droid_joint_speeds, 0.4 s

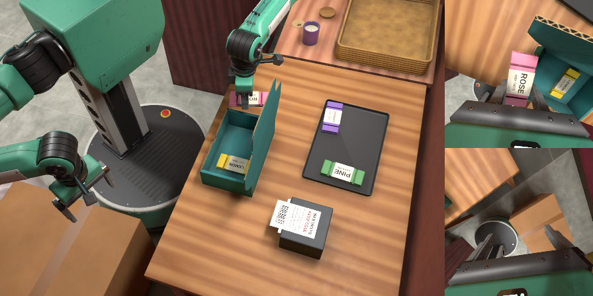R joints 114 77 -100 124 -78 99 -133, 436 -383 189, 0 0 -100, 0 -100 0, 110. L joints 93 40 -88 118 94 -92 115, 485 135 119, -1 1 -100, 60 -80 -1, 49. Torso joints 498. Base. Camera 1031 -484 1103, -41 37 -83, 75 66 -7

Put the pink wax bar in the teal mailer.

[0.00, 0.00, 0.00, 0.00, 0.00, 0.00, 0.00, 0.00, -0.10, -0.48, -0.06, -0.44, -0.13, 0.06, -0.48, 0.58, 0.001, 0.000, 0.000, 0.000]
